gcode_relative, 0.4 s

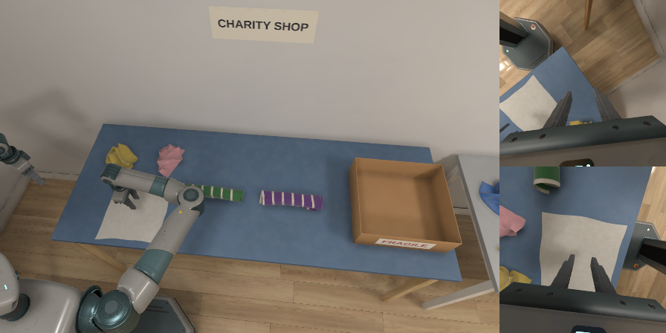R 561 -41 950, 0 0 -100, -100 0 0, 40. L 576 357 1083, 0 1 -100, 47 88 1, 54. Base. Camera -3 -655 2245, 53 7 -85, 10 -100 -2

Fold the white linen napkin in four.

T1 G91 G1 X1.1 Y-15.5 Z-7.1 A0.0 B0.0 C0.0 S38.7
T2 G91 G1 X-1.5 Y-48.9 Z-33.2 A0.1 B0.4 C-13.0 S47.5
